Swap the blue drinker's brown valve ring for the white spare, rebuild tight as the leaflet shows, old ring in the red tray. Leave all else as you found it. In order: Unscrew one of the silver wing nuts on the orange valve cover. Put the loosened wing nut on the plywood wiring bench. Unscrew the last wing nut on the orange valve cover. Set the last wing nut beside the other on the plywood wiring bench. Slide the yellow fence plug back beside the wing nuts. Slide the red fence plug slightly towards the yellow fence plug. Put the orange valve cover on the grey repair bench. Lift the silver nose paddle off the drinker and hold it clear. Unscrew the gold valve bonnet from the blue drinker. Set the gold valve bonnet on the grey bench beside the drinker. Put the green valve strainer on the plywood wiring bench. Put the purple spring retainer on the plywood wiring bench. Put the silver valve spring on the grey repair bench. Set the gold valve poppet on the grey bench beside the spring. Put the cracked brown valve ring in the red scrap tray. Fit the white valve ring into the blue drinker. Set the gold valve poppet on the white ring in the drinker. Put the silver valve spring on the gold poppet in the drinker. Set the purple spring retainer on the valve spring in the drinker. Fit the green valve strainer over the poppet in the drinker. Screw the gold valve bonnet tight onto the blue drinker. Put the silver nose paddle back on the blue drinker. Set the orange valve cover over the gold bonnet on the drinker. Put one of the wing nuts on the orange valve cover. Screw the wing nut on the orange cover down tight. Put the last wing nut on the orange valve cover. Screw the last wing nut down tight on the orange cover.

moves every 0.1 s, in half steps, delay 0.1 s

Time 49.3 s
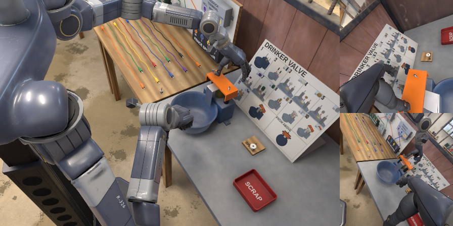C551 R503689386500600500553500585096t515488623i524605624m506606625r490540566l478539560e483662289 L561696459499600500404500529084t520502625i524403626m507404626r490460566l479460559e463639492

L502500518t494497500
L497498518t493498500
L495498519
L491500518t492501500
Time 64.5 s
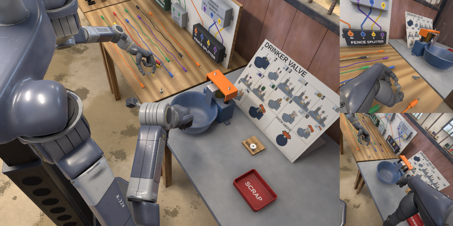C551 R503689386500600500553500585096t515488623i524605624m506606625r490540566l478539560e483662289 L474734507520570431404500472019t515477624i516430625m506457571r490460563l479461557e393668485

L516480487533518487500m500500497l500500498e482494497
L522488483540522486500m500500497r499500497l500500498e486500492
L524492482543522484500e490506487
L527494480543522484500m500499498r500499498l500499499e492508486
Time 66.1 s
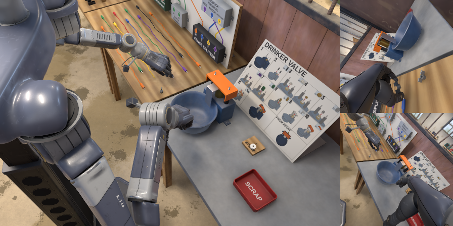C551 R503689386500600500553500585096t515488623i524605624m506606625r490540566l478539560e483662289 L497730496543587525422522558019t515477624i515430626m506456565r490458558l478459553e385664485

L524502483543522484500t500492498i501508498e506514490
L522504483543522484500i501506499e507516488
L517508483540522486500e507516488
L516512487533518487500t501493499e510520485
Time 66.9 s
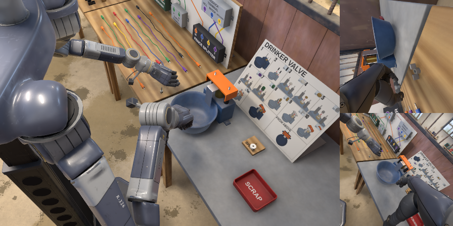C551 R503689386500600500553500585096t515488623i524605624m506606625r490540566l478539560e483662289 L505736492564560547441500580019t516477624i515430625m506456565r490458558l478459553e389672478

L499524497e510516485
L498518499e506510490
L498514499e505508491
Le504504495
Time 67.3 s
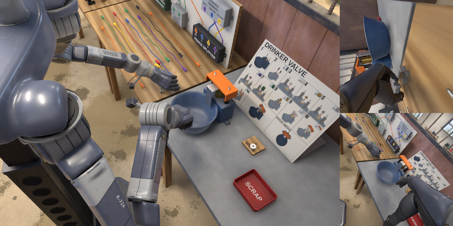C551 R503689386500600500553500585096t515488623i524605624m506606625r490540566l478539560e483662289 L506742492564560547441500580019t516477624i515430625m506456565r490458558l478459553e391676474

L498500499
hold
hold
L498500499t500497499i500504499
L498502499t500501500i500501500
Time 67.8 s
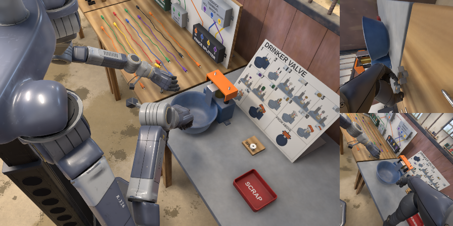C551 R503689386500600500553500585096t515488623i524605624m506606625r490540566l478539560e483662289 L506743492564560547441500580019t516477624i515430625m506456565r490458558l478459553e392677473

Lt500502500i500498500
Lt500502500i500497500
L498498499t500503500i500496500
L498496499t500506500i500493500m500500502r500500502l500500502
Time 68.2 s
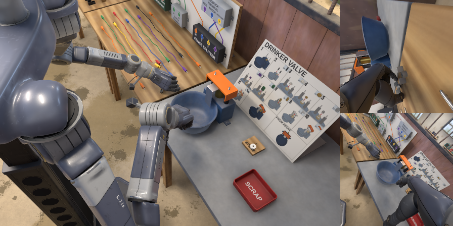C551 R503689386500600500553500585096t515488623i524605624m506606625r490540566l478539560e483662289 L506743492564560547441500580022t515479624i515428625m506456565r490458558l478459553e392677473

Lm500501505r500502503
L499496497m500501507r500503504l501502503
L499486497i500499500r500502504l501502503
L498476499m500500504l500500503
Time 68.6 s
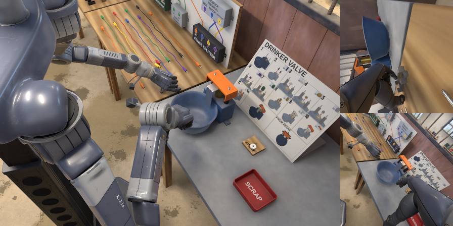C551 R503689386500600500553500585096t515488623i524605624m506606625r490540566l478539560e483662289 L506742492564561547441500580030t515485624i515422626m506457571r490460561l478460555e392677473

L498466499r500500502l500500503
L498458499m500500502r500500502e490468537
L495452507e488460542
L490452513498496499500e487458540
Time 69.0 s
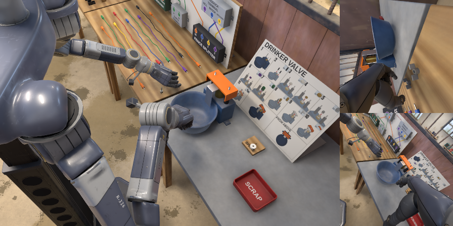C551 R503689386500600500553500585096t515488623i524605624m506606625r490540566l478539560e483662289 L505735492564561547441500581031t515485624i515422626m506457574r490461565l478460559e389672479

L486462520487480499500r500499501l501501501
L483474528478464502500
L477484536471456504500
L475492542471456504500
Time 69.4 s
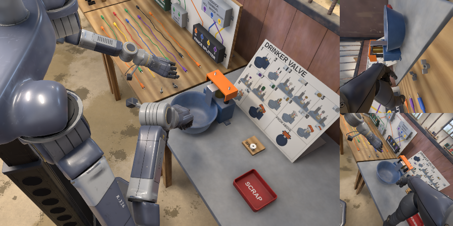C551 R503689386500600500553500585096t515488623i524605624m506606625r490540566l478539560e483662289 L502728498554567551427508567031t515485624i515422626m506457574r490460566l479461560e386662487

L474496546471454502500
L473496547471454502500
L473496547471454504500
L473496547471456504500e522446538
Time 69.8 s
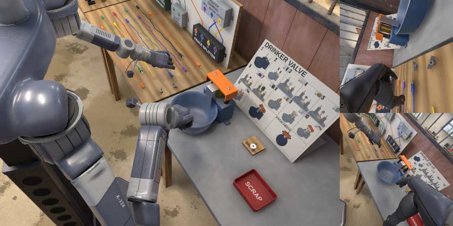C551 R503689386500600500553500585096t515488623i524605624m506606625r490540566l478539560e483662289 L496727508535580549408519535031t515485624i515422626m506457574r490460566l479461560e387653494

L473496547471456502500e526442538
L473496547471454504500e534436539
L473496547471454504500e541432538
L473496547471456504500e547432533
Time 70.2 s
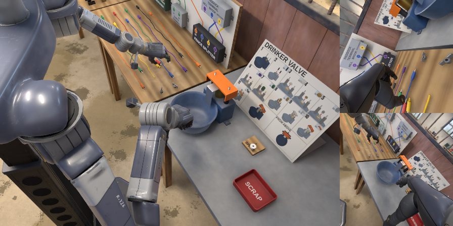C551 R503689386500600500553500585096t515488623i524605624m506606625r490540566l478539560e483662289 L489727518518591538402520497031t515485624i515422626m506457574r490460566l479461560e392640503

L472496549471456502500e549434528
L471498547471454504500e565420527
L470498549471456504500e581412523
L472498549473460498500e558436512
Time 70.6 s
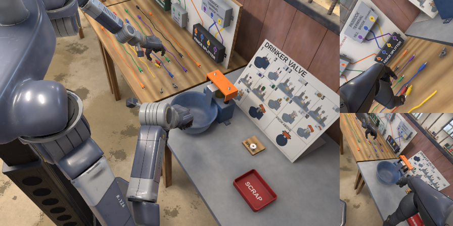C551 R503689386500600500553500585096t515488623i524605624m506606625r490540566l478539560e483662289 L482728529506598521409514461031t515485624i515422626m506457574r490460566l479461560e403624509

L481496531484476498500e525472503
L491498507494492500500e506492500
L496498499e503498499
Le503500499
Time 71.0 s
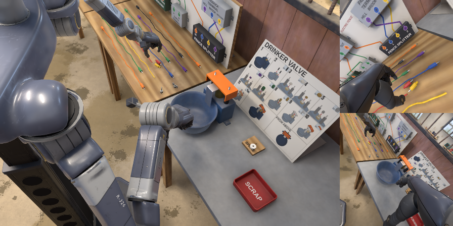C551 R503689386500600500553500585096t515488623i524605624m506606625r490540566l478539560e483662289 L479728534504599511416510446031t515485624i515422626m506457574r490460566l479461560e410616511

hold
hold
hold
hold
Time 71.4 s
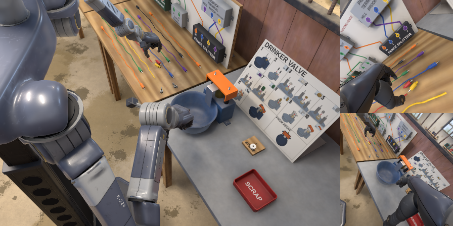C551 R503689386500600500553500585096t515488623i524605624m506606625r490540566l478539560e483662289 L479728534504599511416510446031t515485624i515422626m506457574r490460566l479461560e410616511

L500498496
L506500490499504497500
L517500479499512497500
L528500466496522499500
L542498454497530497500
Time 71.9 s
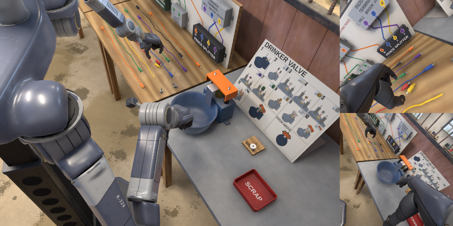C551 R503689386500600500553500585096t515488623i524605624m506606625r490540566l478539560e483662289 L482728531506599510413510452031t515485624i515422626m506457574r490460566l479461560e409617511

L552498443498538495500
L558494434498544493500
L557488430499550491500
L556484427504556491500
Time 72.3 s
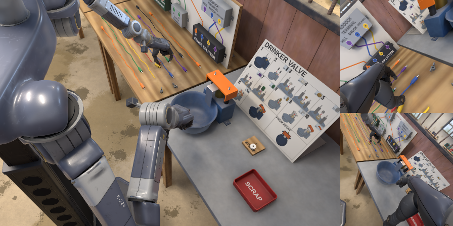C551 R503689386500600500553500585096t515488623i524605624m506606625r490540566l478539560e483662289 L495727518512599506403513480031t515485624i515422626m506457574r490460566l479461560e409623510

L554480429509560488500
L548476433511562487500
L541472443514560486500e487572478
L538470452514552486500e487576472
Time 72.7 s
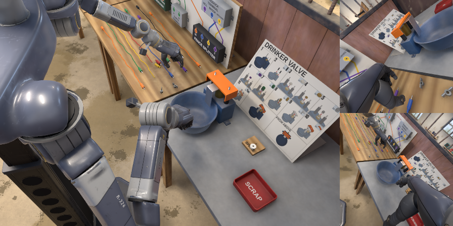C551 R503689386500600500553500585096t515488623i524605624m506606625r490540566l478539560e483662289 L507723503522597505406520527031t515485624i515422626m506457574r490460566l479461560e406636508

L533470466513538488500e492582465
L530470479510524491500e498582461
L529470492505508493500e504580457
L526470504498492495500e508578452
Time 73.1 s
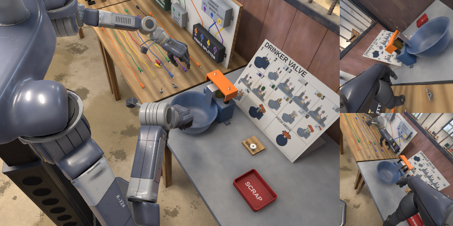C551 R503689386500600500553500585096t515488623i524605624m506606625r490540566l478539560e483662289 L515716498532595507417524551031t515485624i515422626m506457574r490460566l479461560e404653501

L521470517493478497500e510574446
L514474531489466500500e512568440
L503480542489458502500e516564437
L489490549486452503500e514560437
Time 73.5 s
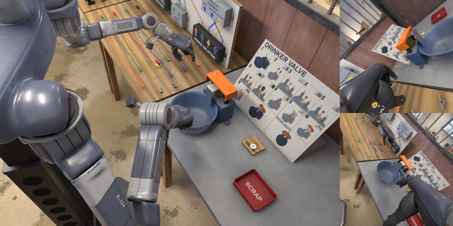C551 R503689386500600500553500585096t515488623i524605624m506606625r490540566l478539560e483662289 L519711503531595507410528533031t515485624i515422626m506457574r490460566l479461560e406669489

L474500556483448506500e514554437
L460510559482444508500e515546435
L448520557481444510500e514538437
L439528551480446512500e513532439
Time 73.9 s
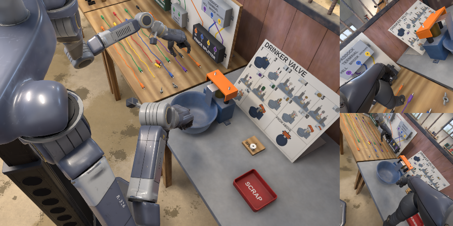C551 R503689386500600500553500585096t515488623i524605624m506606625r490540566l478539560e483662289 L512712515524597504404525490031t515485624i515422626m506457574r490460566l479461560e409681474

L433534545480448512500e514528443
L431536535482450512500e510524448
L429536528485454511500e507518454
L434534521487460510500e507514460
